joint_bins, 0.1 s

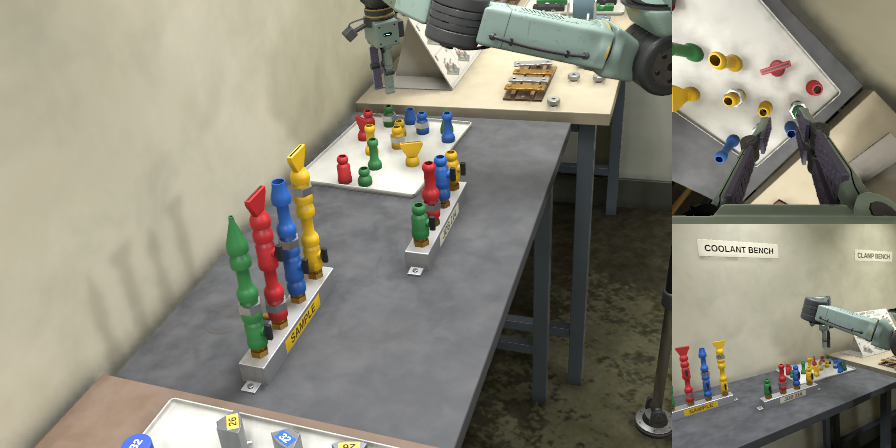R joints -15 109 92 82 71 91 -92, 733 -266 100, -1 0 -100, 42 -91 -1, 32. Torso joints 619. Base. Camera 540 1376 717, 18 -84 -50, -98 -14 -12

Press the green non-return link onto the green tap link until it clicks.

131 126 130 126 130 127 128 68 128 128 128 128
